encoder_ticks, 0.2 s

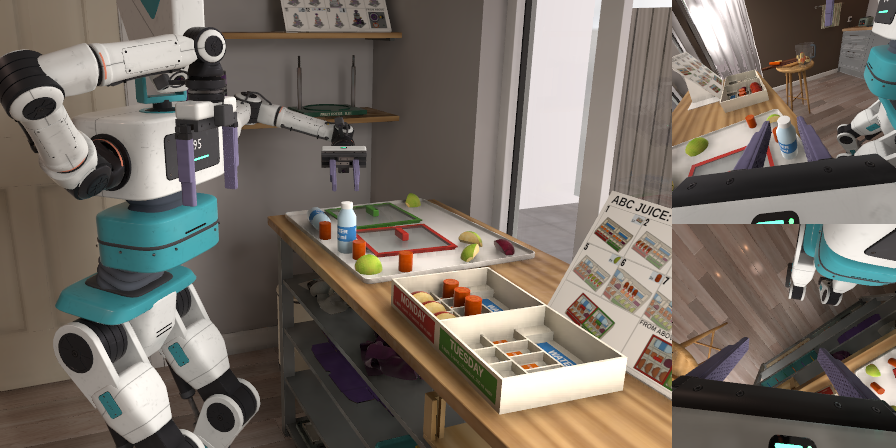R joints 146 48 -108 116 -46 98 -115, 316 -197 1098, 0 0 -100, 0 100 0, 128. L joints 74 110 -90 96 -15 76 -101, 338 416 973, 38 -85 -37, -91 -41 0, 48. Torso joints 298. Base. Camera 984 -1201 1394, -37 88 -29, 92 39 0
3712,2595,821,3370,1520,3157,740,128,2890,3303,1027,3137,1876,2915,896,48,298,0,0,2048

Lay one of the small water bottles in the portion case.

3712,2595,821,3370,1520,3158,740,128,2887,3287,1015,3132,1877,2904,881,49,298,0,0,2048
